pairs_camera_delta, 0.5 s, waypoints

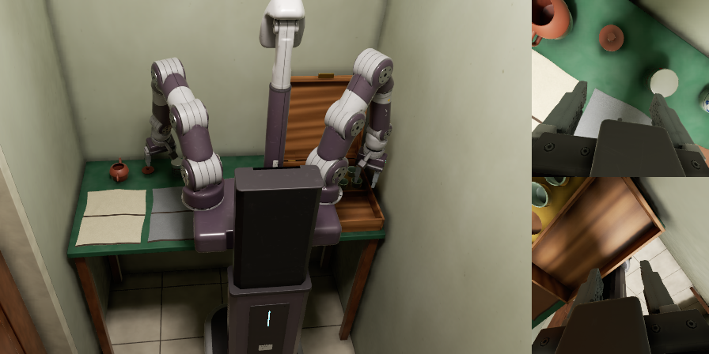R 350 13 1742, -7 75 65, 92 30 -25, 51. L -406 -70 1897, -20 53 82, 88 -28 39, 84. Base. Camera 1350, 6 -75 -66

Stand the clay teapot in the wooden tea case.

R: position x=-1 y=+0 z=+0 | L: position x=-148 y=+10 z=+13 rotation rx=-0.1 ry=-16.6 rz=-16.4 grip=+3 | base forward=+0 left=+0 turn_left=+0.0
